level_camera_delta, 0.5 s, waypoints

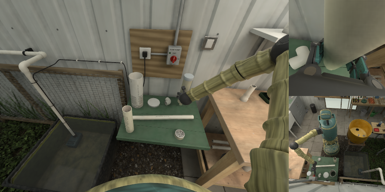R 332 656 746, 24 58 78, 96 0 -29, 64. Base. Head -9 41. Camera 1495, 0 66 75, 100 0 0

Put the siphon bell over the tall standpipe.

R468430417500507499490 B500500500 E500500
